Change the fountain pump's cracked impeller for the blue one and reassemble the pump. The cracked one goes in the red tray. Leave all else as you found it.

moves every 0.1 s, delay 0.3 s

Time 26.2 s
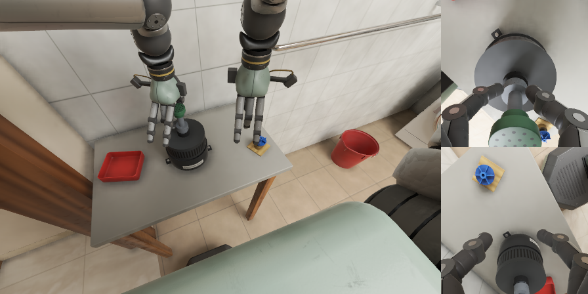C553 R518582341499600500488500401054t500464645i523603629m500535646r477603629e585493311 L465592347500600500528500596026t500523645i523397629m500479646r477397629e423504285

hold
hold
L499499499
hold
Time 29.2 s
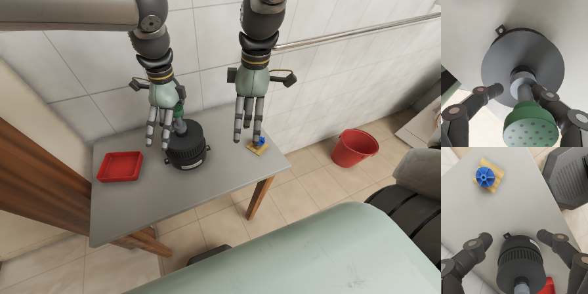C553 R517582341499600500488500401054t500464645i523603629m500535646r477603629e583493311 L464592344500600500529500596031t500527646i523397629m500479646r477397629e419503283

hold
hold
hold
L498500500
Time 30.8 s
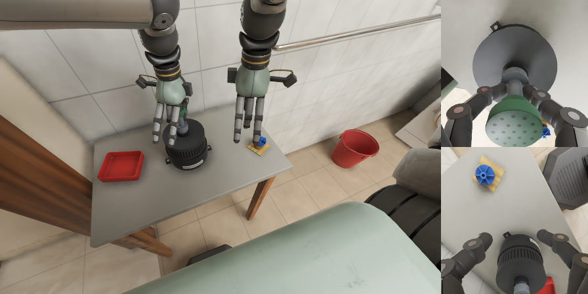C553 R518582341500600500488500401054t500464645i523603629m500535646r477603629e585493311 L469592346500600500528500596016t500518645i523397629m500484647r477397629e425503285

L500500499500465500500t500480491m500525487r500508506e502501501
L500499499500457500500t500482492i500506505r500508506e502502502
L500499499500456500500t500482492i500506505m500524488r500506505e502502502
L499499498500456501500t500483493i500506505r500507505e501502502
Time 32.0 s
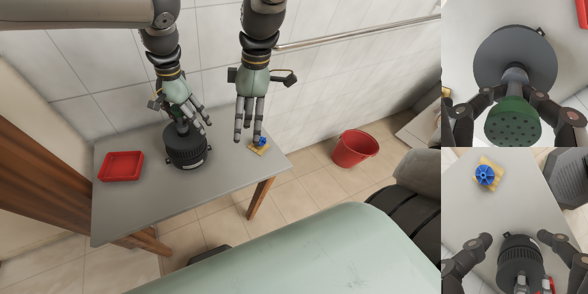C553 R518582341500600500488500401054t500464645i523603629m500535646r477603629e585493311 L469591346500600500406500533011t500516644i523413641m500486646r477417643e425504285

L500498499
hold
hold
hold
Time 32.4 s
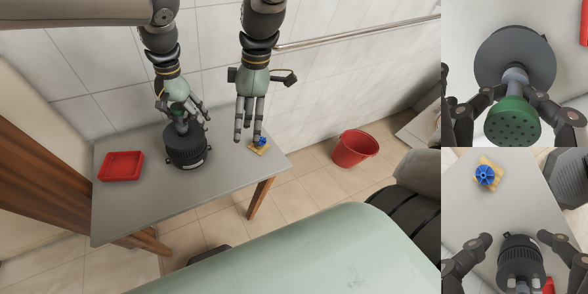C553 R518582341500600500488500401054t500464645i523603629m500535646r477603629e585493311 L469590346500600500402500518011t500516644i523418644m500486646r477420645e425504285

L499499498
hold
L500498497
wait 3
L499493499e506493497
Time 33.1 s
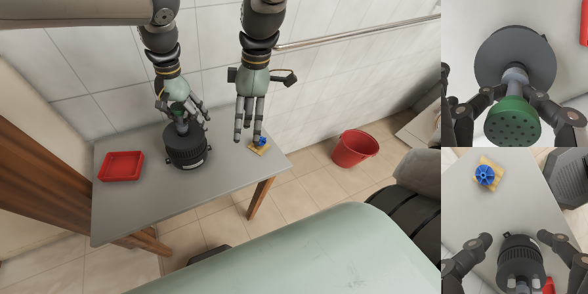C553 R518582341500600500488500401054t500464645i523603629m500535646r477603629e585493311 L469590346500600500402500519011t500516644i523418644m500486646r477421645e425504285

R498499499 L498488498500499500500e507488494
R493500499 L493488492501496500500e498487491
R485502499 L486493484501493500500
R471506501 L476502475500491499500
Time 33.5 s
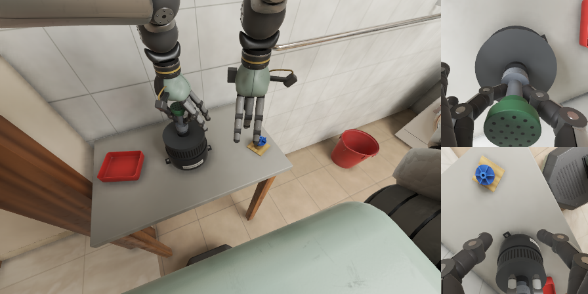C553 R518582341500600500488500401054t500464645i523603629m500535646r477603629e585493311 L469589346500600500402500519011t500516644i523418644m500486646r477421645e426503284

R458509503 L468510467500491499500
R450511503 L464516463500491499500
R448512502e450503514 L464519462500491500500e455508481
R449511502e449504511 L467520463500491500500e460509480
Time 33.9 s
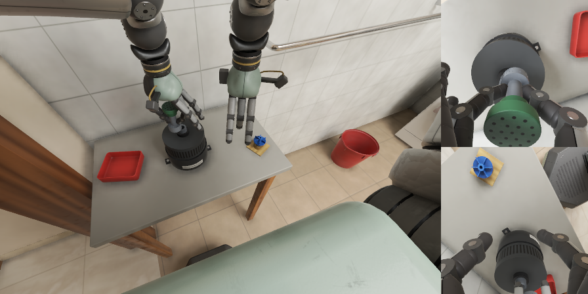C553 R511583342500600500488500401054t500464645i523603629m500535646r477603629e578492314 L463587340500600500400500510011t500516644i523418644m500486646r477421645e417499280

R450511503e449508510 L468522462500491500500e460512479
R451511503500499501500e451511508 L468525464499491499500e462516479
R455510503e455511504 L469528465499491499500e465518479
R468507502 L471531467500491499500e468520480
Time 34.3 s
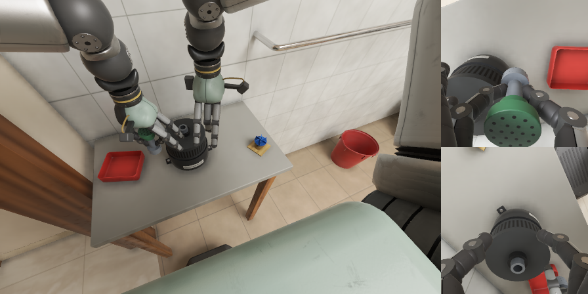C553 R490588344501600500488500401054t500464645i523603629m500535646r477603629e558493319 L449595325501600501400501496011t500516644i523418644m500486646r477421645e398502271

R481504500 L473533469500491500500e469526483
R493501499 L478534474500491500500
R500500500 L483535480499491500500
L490533487499492500500
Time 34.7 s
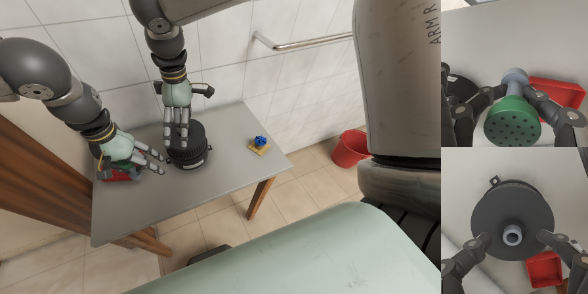C553 R472593346501600500489500401054t500464645i523603629m500535646r477603629e540497321 L435608310502600501402503482011t500516644i523418644m500486646r477421645e383510261

L496529493500494500500
L499520497500496500500
R501499499 L500510499t500487495m500519492r500501500
L501503499t500496499m500507498
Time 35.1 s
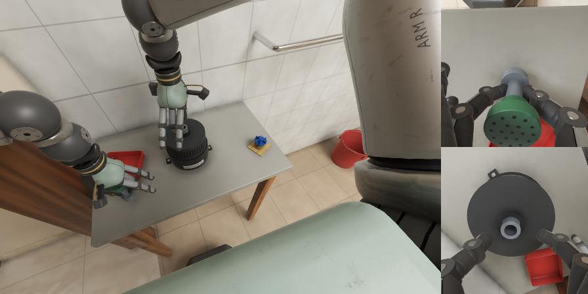C553 R469593346500600500489500401054t500464645i523603629m500535646r477603629e538498322 L427623301503600501405503469011t500516644i523418644m500486646r477421645e373521257

Lt500501500m500499500r500499500
Lr500499500
L501500500t500501500
Lm500500499
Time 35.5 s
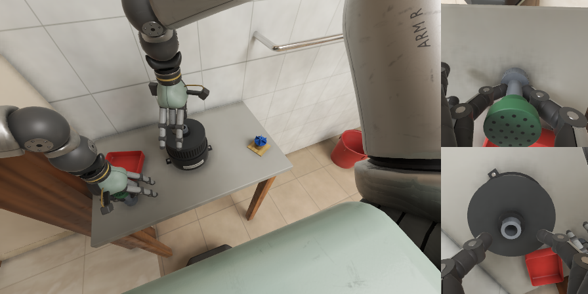C553 R469593346500600500489500401054t500464645i523603629m500535646r477603629e538498321 L427629301503600501406503466012t500516644i523418644m500486646r477422645e373525258

Lt500503500m500498500
Lt500508500i500493496m500493500r500492496
Lt500513500i500488493m500488500r500487492
R502499499 L502499500t500513500i500485490m500487500r500483489
R503499500 L503499500t500513500i500487490m500487500r500485490
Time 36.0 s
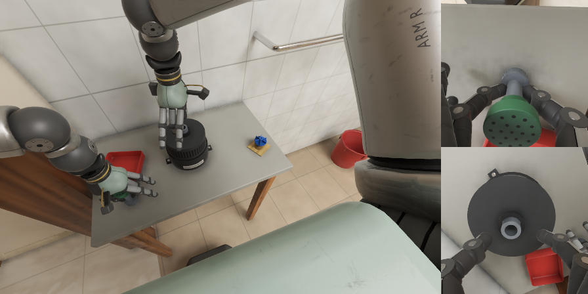C553 R469593346500600500489500401054t500464645i523603629m500535646r477603629e538498321 L427630301503600501406503466017t500518645i523418644m500484646r477421645e373525258

Lt500509500i500490492m500491500r500489491
Li500493494r500493494
hold
Lr500497498
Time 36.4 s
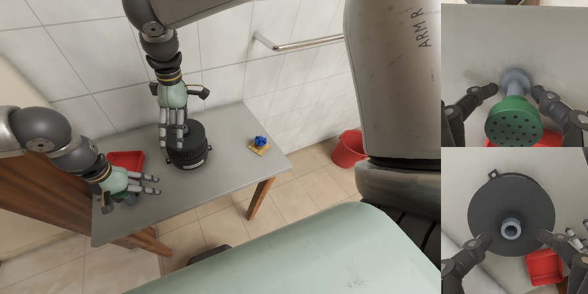C553 R470593346500600500489500401054t500464645i523603629m500535646r477603629e538498322 L427630301503600501406503466042t500531645i523405635m500471646r477405635e373525258

R501501499 L501497500
R500507500 L501491500t500501500
R500513501 L501481500
R500518501 L501469499e500482489
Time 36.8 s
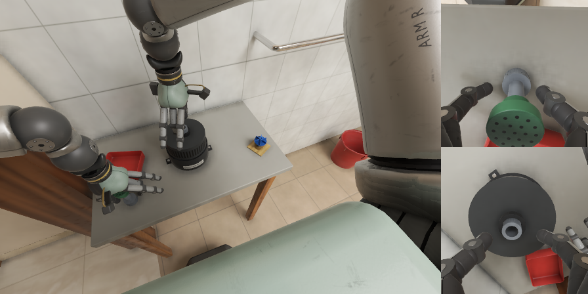C553 R470593346500600500489500401054t500464645i523603629m500535646r477603629e538498322 L427630301503600501406503466052t500536645i523398630m500466646r477398630e373525258

R500517501500501500500t500503500m500498500 L501464499500501500500e502479488
R501511500t500505500m500495500 L501468499500502500500e502483490
R501504499 L501475500500505500500
R501501499t500505500m500495500 L503482501500511501500
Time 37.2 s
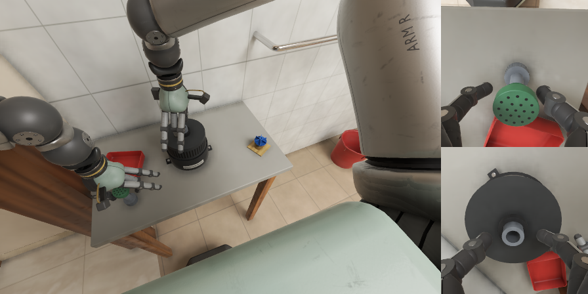C553 R469598347500600500488500401054t500464645i523603629m500535646r477603629e537501323 L427622301503600501406503466053t500536645i523398629m500466646r477397629e373521256

Rt500505500m500495500 L505486502500516501500
Rt500505500m500495500 L507489503500518501500
Rt500505500m500495500 L508491503500518501500t500497500m500502500
Rt500501500m500499500 L509491504501518501500t500494500m500506500
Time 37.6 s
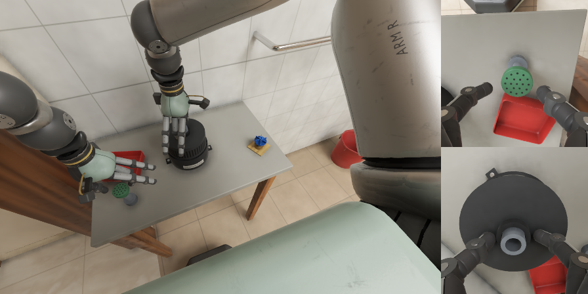C553 R469602347500600500488500401045t500468645i523603629m500531646r477603629e536502325 L427610301503600501403503475053t500536645i523398629m500466646r477397629e374514252

Rt500506499i500498502m500491498r500498502 L510491504501518500500t500490500m500509500e510491506
Rt500513496i500494505m500481494r500494505 L510492504500518500500t500495500m500504500
Rt500519494m500472490 L511493504500518501500t500494499i500502501m500509499r500501501
Rt500517494i500494505m500475491r500494505 L511493505500518501500t500499500i500499500m500501500r500500499
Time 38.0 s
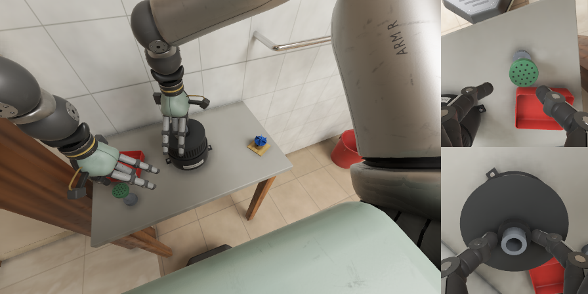C553 R469602347500600500488500401039t500471645i523603629m500528647r477603629e536502324 L430606303502600501400502502050t500535645i523398629m500467646r477397629e377511254

Rt500512497i500494505m500483495r500494505 L511493505500519501500t500496500m500504500
Rt500508498i500494505m500488497r500494505 L511494505500518500500t500497500i500499499m500503500r500500499
R501497499i500493505r500493505 L511495504500518500500t500490497i500503503m500514496r500501500
R501491499i500493505r500493505 L510495504500518500500t500499500i500499500m500500501r500497497
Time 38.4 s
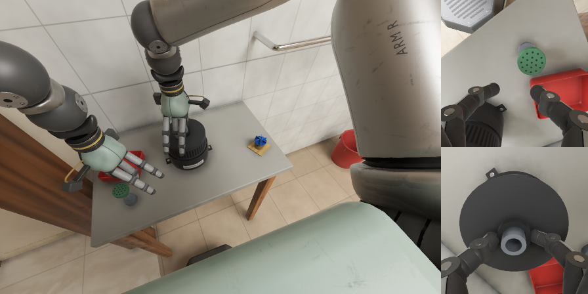C553 R469602347500600500488500401036t500472645i523598633m500526646r477598633e536502324 L435603305501600500404501529035t500528645i523399630m500475646r477398630e381508257

R501482499 L508496503500515501500t500497500i500499500m500502500e509493505
R501471499i500496503r500496503 L504497501500508500500t500502501m500495502r500494495
R501462499t500509498i500498501m500486496r500498501 Lt500501501
R501459499t500511497i500500499m500483495r500500499 Lr500497497
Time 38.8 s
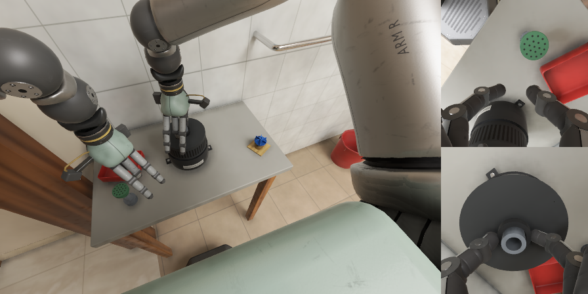C553 R469600347500600500488500401037t500472645i523590639m500526646r477590639e536502324 L439601307500600500416500554022t500523643i523399630m500483644r477403634e385506260

R500464499t500513496m500480493 Lr500498498
R500473500t500515496m500477492
R501484500t500517495m500475491
Rt500519494m500473490 Lr500499499
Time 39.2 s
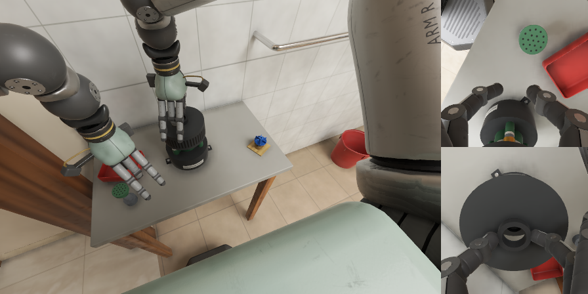C553 R469586347500600500488500401037t500472645i523585642m500526646r477585642e538495319 L440601308500600500420500560028t500524645i523398630m500478646r477399630e386504260

R501498499
hold
hold
R503494501500498500500e497496496 L505500504
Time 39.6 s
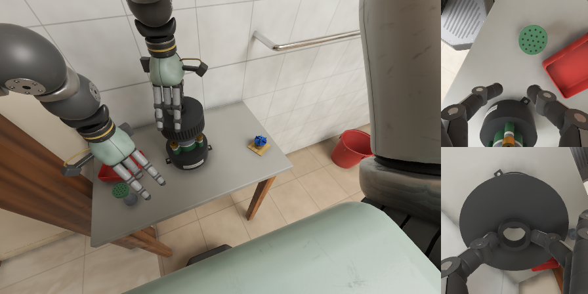C553 R469578347500600500488500401036t500472645i523583643m500526646r477583643e538492316 L440601308500600500420501560029t500525645i523398629m500478646r477398630e386504260

R505488503500496500500 L510500510
R512487510500496500500 L518500520
R520490518500496500500 L525501530
R528497527500496500500 L531501537501500501500
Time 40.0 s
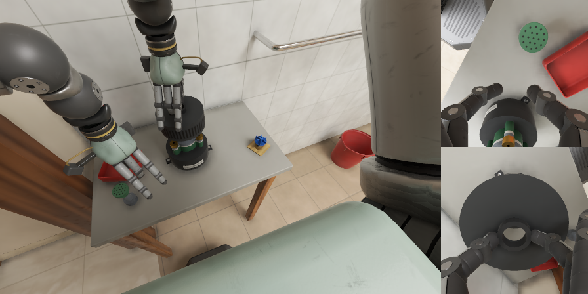C553 R470577348500600500490500401035t500473645i523583643m500526646r477583643e538491316 L441601309500600500420501560029t500525645i523398629m500478646r477398629e387504261

R533505532500496500500 L532501539
R534512532500496500500 L530501536e538503527
R534516532500496500500e515515516 L527501532e536503523
R533521530500496500500e515519519 L520500523
